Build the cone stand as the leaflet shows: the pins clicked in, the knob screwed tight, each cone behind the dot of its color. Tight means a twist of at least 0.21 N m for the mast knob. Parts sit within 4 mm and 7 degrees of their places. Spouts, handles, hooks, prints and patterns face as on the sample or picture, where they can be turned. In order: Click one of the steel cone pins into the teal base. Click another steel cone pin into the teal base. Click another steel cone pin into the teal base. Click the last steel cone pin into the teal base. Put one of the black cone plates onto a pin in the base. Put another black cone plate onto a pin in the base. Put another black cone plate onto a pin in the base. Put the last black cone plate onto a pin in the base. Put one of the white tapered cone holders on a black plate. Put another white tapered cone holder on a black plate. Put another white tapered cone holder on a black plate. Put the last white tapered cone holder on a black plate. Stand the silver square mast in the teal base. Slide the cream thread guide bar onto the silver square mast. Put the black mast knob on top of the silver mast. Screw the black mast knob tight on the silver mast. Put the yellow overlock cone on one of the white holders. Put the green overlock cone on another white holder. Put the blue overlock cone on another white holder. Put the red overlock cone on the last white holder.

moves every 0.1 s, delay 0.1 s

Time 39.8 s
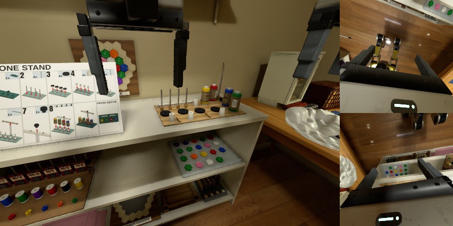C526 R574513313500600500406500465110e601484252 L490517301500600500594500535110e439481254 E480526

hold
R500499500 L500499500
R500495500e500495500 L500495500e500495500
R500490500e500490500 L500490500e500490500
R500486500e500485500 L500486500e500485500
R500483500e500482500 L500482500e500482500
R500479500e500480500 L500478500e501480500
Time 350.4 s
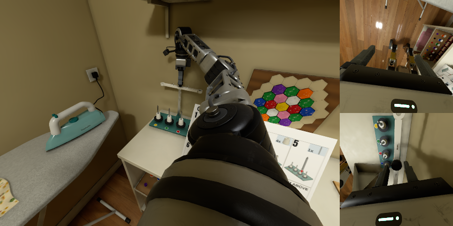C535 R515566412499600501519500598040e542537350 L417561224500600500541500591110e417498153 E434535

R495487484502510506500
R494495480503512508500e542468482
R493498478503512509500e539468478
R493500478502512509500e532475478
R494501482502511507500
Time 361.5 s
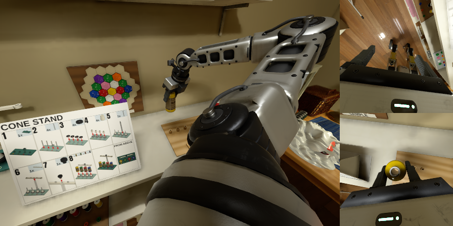C535 R500579386472591531574500567047e572512327 L417561224500600500541500591110e417498152 E434535

B539503568
L499501499 B541503572
B543503575
R500499500 B544503577
B545503579
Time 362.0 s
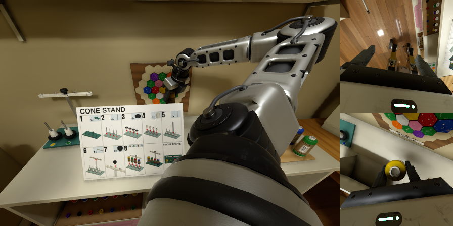C536 R500579386472591531574500567047e572512327 L417561224500600500541500591110e417498152 E434535

B545503579
B545504578
B543504575
B541503572
B538502567
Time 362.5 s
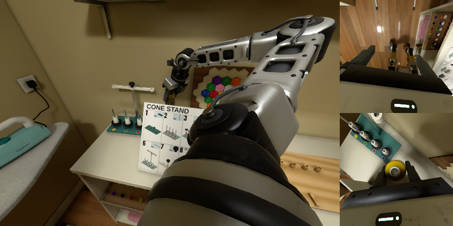C536 R500579386472591531574500567047e572512328 L417561224500600500541500591110e417498152 E434535

B535502561
B532502555
R501499499 B528501548
B523500540
L501499501 B517500531
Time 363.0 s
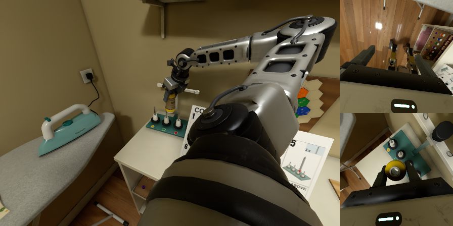C535 R500579386472591531574500567047e575512326 L418561224500600500541500591110e418498153 E434535

R502500500 B512501522
L501500500 B507501513
R502499499
R502499500500500501500
hold
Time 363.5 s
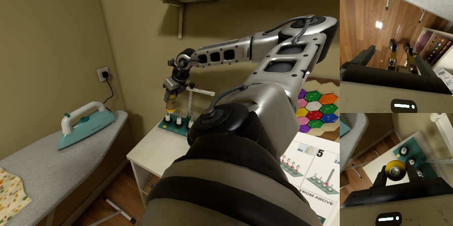C535 R501579386472591531574500567047e572512327 L417561224500600500541500591110e417498152 E434535

hold
hold
R498501507
R496503515
R493505523
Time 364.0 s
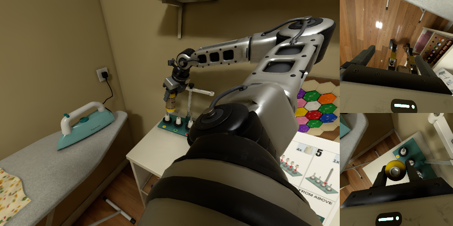C535 R500579389471591531574500567047e571513329 L417561224500600500541500591110e417498153 E434535

R492505529501501500500
R492506530
R492505528
R494504522
R497503514
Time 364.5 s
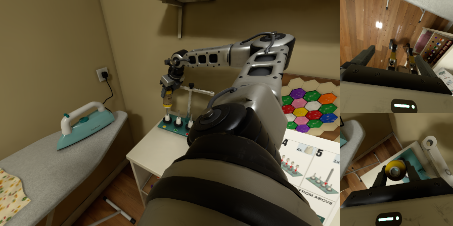C536 R496583404472590532575500566047e563520338 L417561224500600500541500591110e417498152 E434535

R498501507
hold
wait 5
R501499500
hold
R501499500
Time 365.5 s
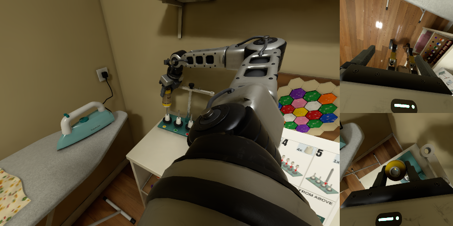C535 R495583406472590532575500566047e562521339 L417561224500600500541500591110e417498152 E434535

hold
hold
R499505500
R499511500
R499513500
R500513500
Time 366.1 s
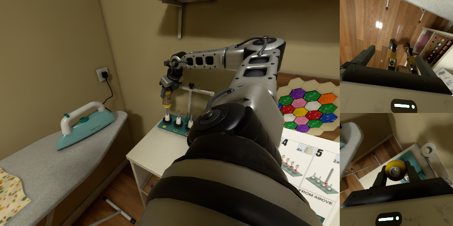C535 R495586406472590532575500566047e562522340 L417561224500600500541500591110e417498152 E434535

R500518500
R500522500
R500528500
R500532500
R500530500
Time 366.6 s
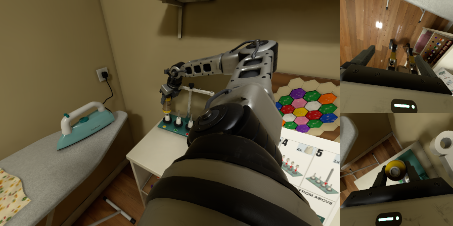C535 R495596406472590532575500566047e560524341 L417561224500600500541500591110e417498152 E434535

R501524500
R501518499
R500511500
R500505500
R500501500
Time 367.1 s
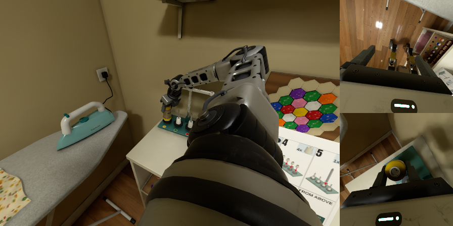C535 R495609406471590532575500566047e557527343 L417561224500600500541500591110e417498152 E434535

hold
hold
R500500500500500500513
hold
hold
hold
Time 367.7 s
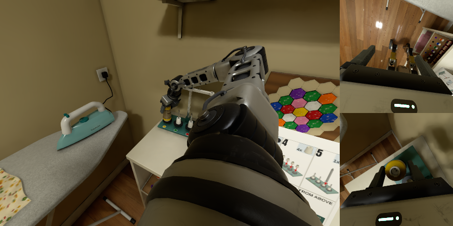C535 R495609406471590532575500566060e557527343 L417561224500600500541500591110e417498152 E434535

R500496500
R500488500
R500476500
R500465500
R500458498e511493492
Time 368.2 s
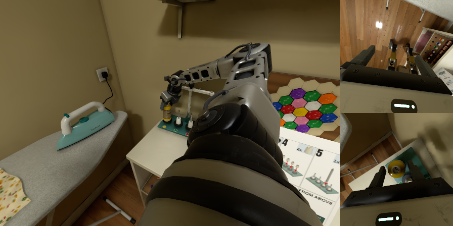C535 R495599406471590532575500566060e559524342 L417561224500600500541500591110e417498152 E434535

R501455494500502500500
R501455489500504500505
R503456484500505500500
R503461481500506500500
R503468479499506500500
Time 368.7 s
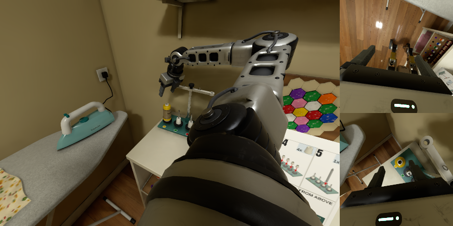C535 R496575399474590535580500560065e566517335 L417561224500600500541500591110e417498153 E434535

R502476482499506500500
R502484487500504500500
R501492492500502500500
R500497497
hold
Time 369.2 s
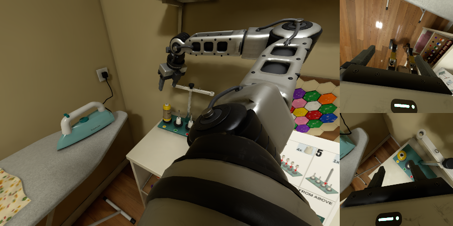C535 R497567393476590536583500555065e569513331 L417561224500600500541500591110e417498152 E434535

hold
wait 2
B497500495
B493500488
B489500480
R502500500 B485500471
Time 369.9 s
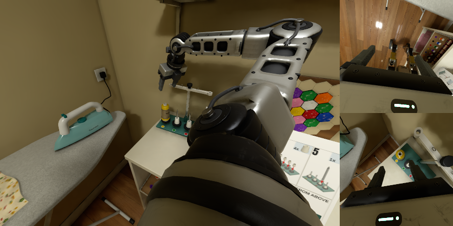C535 R497567393476590536583500555065e571513330 L417561224500600500541500591110e417498153 E434535

R502500500 B481501463
L501500501 B477501456
R501499499500501500500 B473501449
R501500500 B469502442
B466502437
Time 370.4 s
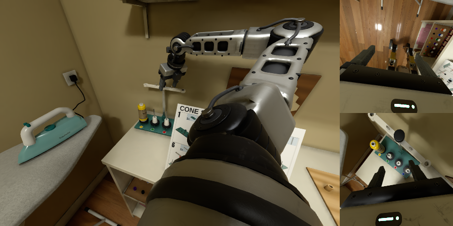C536 R498567393477590536584500554065e574513329 L418561224500600500541500591110e417498154 E434535

B464502432
B462502428
R501500500 B461503425
B459503422
B458503420
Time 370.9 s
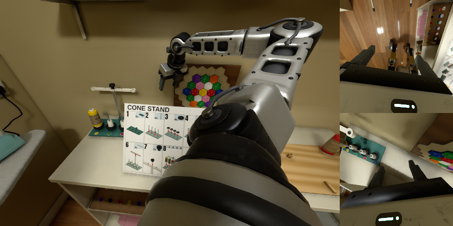C536 R498567393477590536584500554065e575513328 L418561224500600500541500591110e417498155 E434535

L500500500 B458503420
B458504421
B458503421
B459503423
B461503426
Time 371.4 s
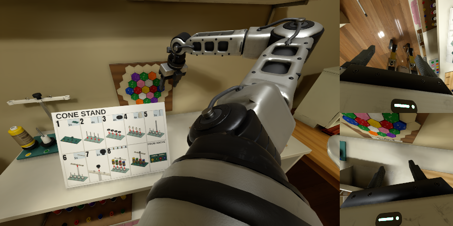C535 R498567393477590536584500554065e574513328 L417561224500600500541500591110e417498155 E434535

B464503430
B466502434
B468502440
R499500500 B471501446
B475501452
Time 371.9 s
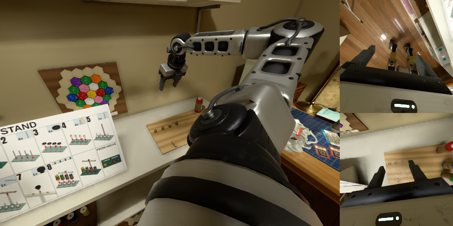C536 R498567393476590536584500554065e572513329 L417561224500600500541500591110e417498154 E434535

L499500499 B479501459
B483501467
R499500500 B487500475
B491500484
R498500500 B496500492
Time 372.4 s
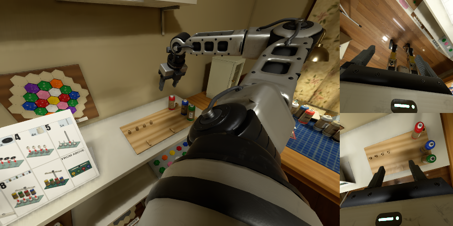C535 R497567393476590536584500554065e569513331 L417561224500600500541500591110e417498153 E434535

hold
hold
hold
R500500500500499500500
R500500500
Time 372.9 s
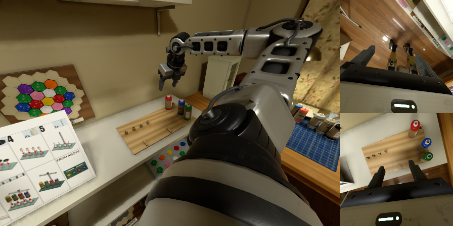C535 R497567393477590536584500554065e569513331 L417561224500600500541500591110e417498153 E434535

hold
hold
R506506505500501500500
R514514511500502500500
R522522517500503500500
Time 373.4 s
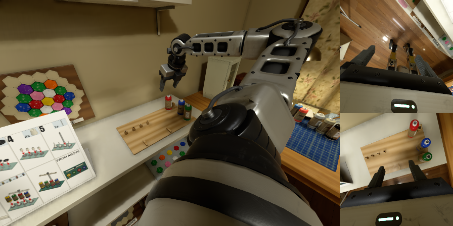C535 R500570395477590536584500554065e569513331 L417561224500600500541500591110e417498153 E434535

R528528523500504500500
R531531526500505500500
R533533526500505500500
R533533526500505500500
R533533526500506500500
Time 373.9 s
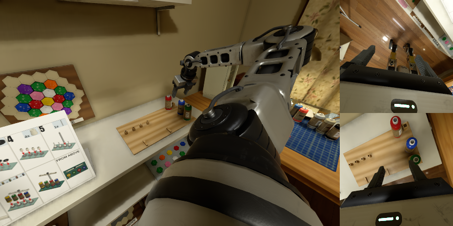C535 R515585408480590537588500547065e569515332 L417561224500600500541500591110e417498153 E434535

R529532523500505499500
R524529519500504499500
R516523512
R508517506500501500500
R503509502
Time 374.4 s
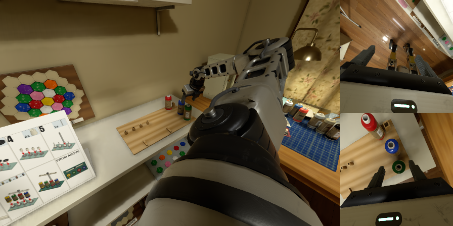C535 R528601418483591538591500541065e566522336 L417561224500600500541500591110e417498153 E434535

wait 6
R499500500
hold
hold
hold
R500507500
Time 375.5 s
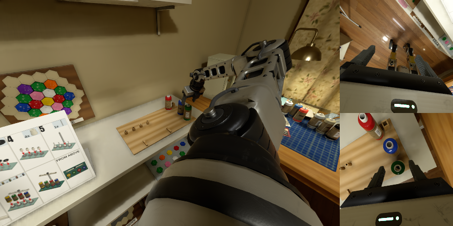C535 R528602418483591538591500540065e565523337 L417561224500600500541500591110e417498153 E434535

R500515500
R500521500
R500524500
R500523500
R500519500
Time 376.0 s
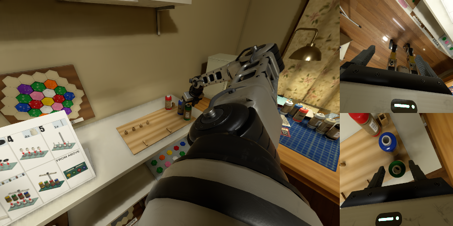C535 R528613418483591538591500541065e562526340 L417561224500600500541500591110e417498153 E434535

R500513500
R500509500
hold
hold
R500500500500500500477
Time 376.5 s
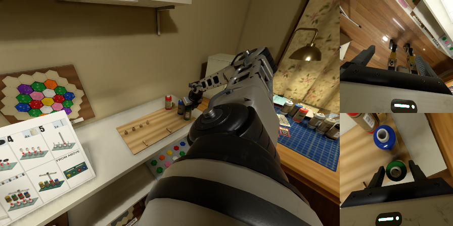C535 R528618418483591538591500541065e561528341 L417561224500600500541500591110e417498153 E434535

hold
hold
hold
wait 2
R499491499
R497481497e509494493
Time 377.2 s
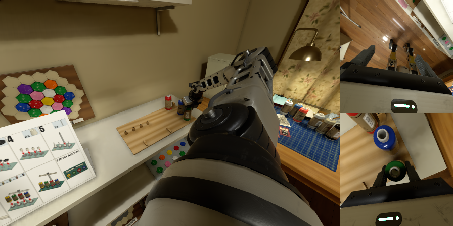C536 R528616418483591538591500540047e561527341 L417561224500600500541500591110e417498153 E434535

R489471489500497500500
R480465482500495500500
R475464476500494500500
R472465473500493500500
R471466473500492500500
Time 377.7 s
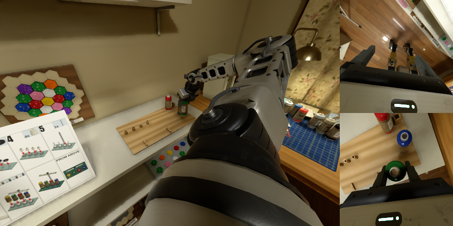C535 R517598407480591537587500549047e568519334 L417561224500600500541500591110e417498153 E434535

R471467473500492500500
R470467472500492501500e506493492
R471467473499493501500e505496494
R474469475499493500500e503497496
R477474478500494500500
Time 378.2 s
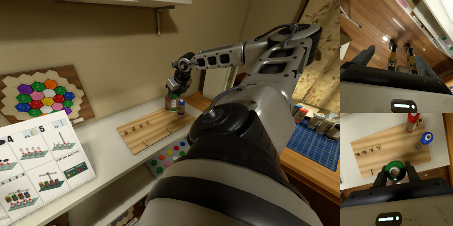C535 R503581394475591534580500559047e570515331 L417561224500600500541500591110e417498153 E434535

R482481484500496500500
R488487490500497500500
R494494495
hold
hold
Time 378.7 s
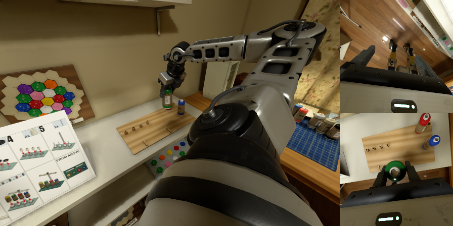C535 R496574387473591533577499564047e570514330 L417561224500600500541500591110e417498153 E434535

hold
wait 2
B503500505
B507500513
B511500522
R498500500 B516500531
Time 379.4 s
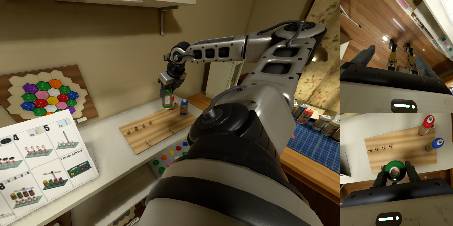C535 R496574387473591533577500564047e572514329 L417561224500600500541500591110e417498153 E434535

B521501539
B525501547
R498500500 L499501499 B528502554
B531502561
B534502566
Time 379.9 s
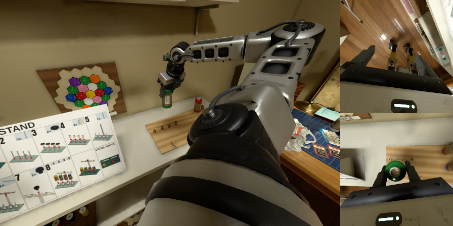C535 R495574387473591532577500564047e570514330 L417561224500600500541500591110e417498152 E434535

B536502571
R499500500 B538503574
R499499499 B540503577
B541503579
B541503580
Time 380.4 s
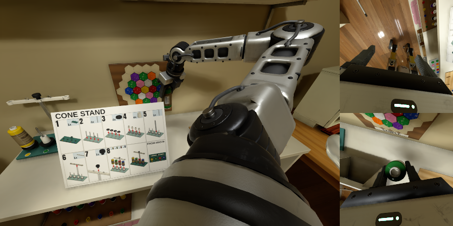C536 R495574387473591532577499564047e570514330 L417561224500600500541500591110e417498152 E434535

L500500499 B541503579
R500499499500499501500 B540503577
B538503574
B536502571
R501499500 B534502567
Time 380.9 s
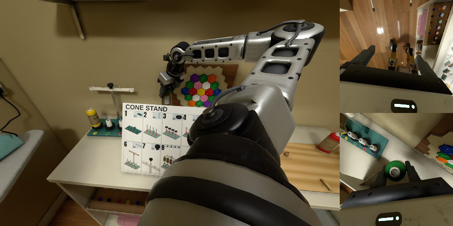C536 R495574387473591532576500565047e570514330 L417561224500600500541500591110e417498152 E434535

B532502561
B529502555
L500499500 B525501548
B520500540
R502500500500501500500 B516500532
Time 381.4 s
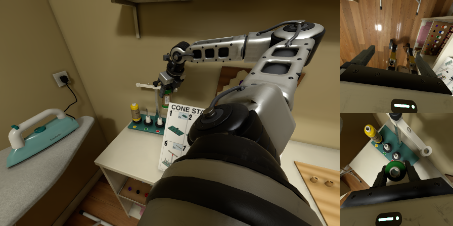C535 R496574387473591532576500565047e573514329 L417561224500600500541500591110e417498153 E434535

L501500500 B512500523
R501499499 B508500514
R502499499 L501500501 B503500506
hold
hold
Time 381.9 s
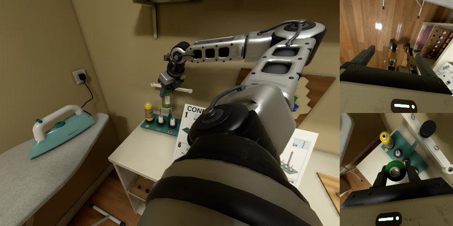C535 R496574387473591532577500564047e570514330 L417561224500600500541500591110e417498153 E434535

hold
hold
hold
hold
R496503505500499500500
R491507511500497500500
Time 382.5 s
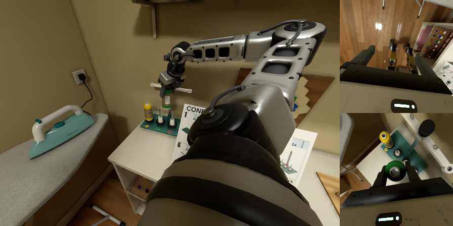C535 R496574388473591532576500564047e570514331 L417561224500600500541500591110e417498153 E434535

R486511517500495500500
R484513520501494500500
R483513521501494501500
R484512520501495501500
R488509515500496500500
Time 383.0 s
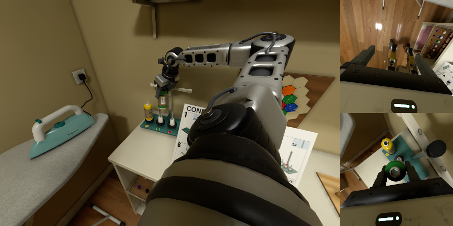C535 R488580398469590530570500572047e562522340 L417561224500600500541500591110e417498153 E434535

R492506510500497500500
R496502505
R499500501
hold
hold
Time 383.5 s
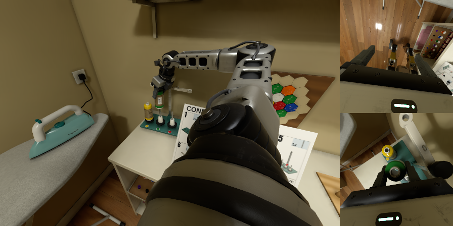C535 R485583401468590529567500574047e559525342 L417561224500600500541500591110e417498153 E434535

hold
hold
hold
R500499500
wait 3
R501505500
R501511500
R501513499
